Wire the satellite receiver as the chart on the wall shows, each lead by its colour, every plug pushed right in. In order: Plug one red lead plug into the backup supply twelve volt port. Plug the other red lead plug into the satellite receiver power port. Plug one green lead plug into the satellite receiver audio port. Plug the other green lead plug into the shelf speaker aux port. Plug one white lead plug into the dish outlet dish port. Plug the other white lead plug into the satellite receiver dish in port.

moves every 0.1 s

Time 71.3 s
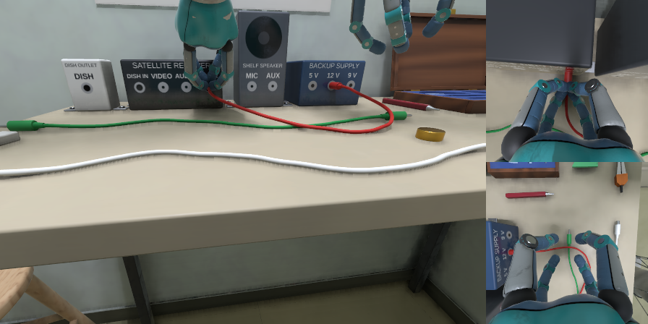C523 R551490333545589508449533421039t500474623i526500623m500526623r474500623e586422292 L484505349487583555556461573004t500508619i506500619m500490621r489500621e435426288 E497523

L500492496t500520504i520500504m500482502r483500502
L499483492m500481503r481500503
L494474487499497500500m500491502r491500502
L488467482499492499500r498500500
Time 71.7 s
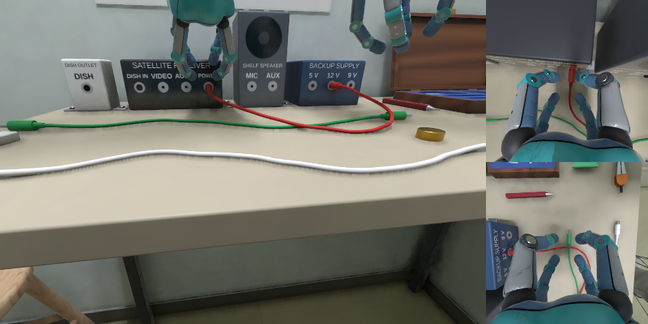C523 R551490333545589508449533421039t500474623i526500623m500526623r474500623e587422291 L482497345486583554554461575039t500525623i524500623m500473623r473500623e433422285 E497523

L481467478499484499500m500501500
L474472476498477500500e494480483
L470481477497474499500e495483485
L469488479498473499500e493488488
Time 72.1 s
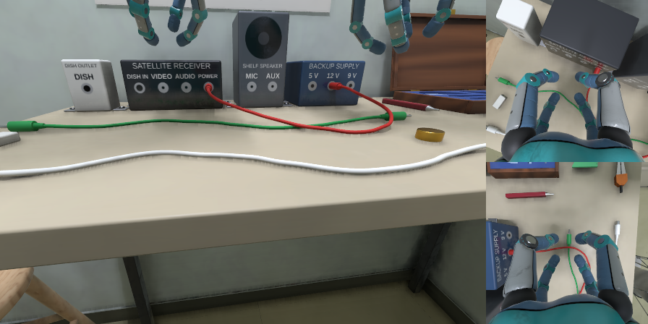C523 R551490333545589508449533421039t500474623i526500623m500526623r474500623e586422292 L470487335470585544524462589038t500526623i525500623m500474623r474500623e429413278 E497523

L468494480498473499500
L468498481498473499500
L468502482498473498500
L469505483498473498500
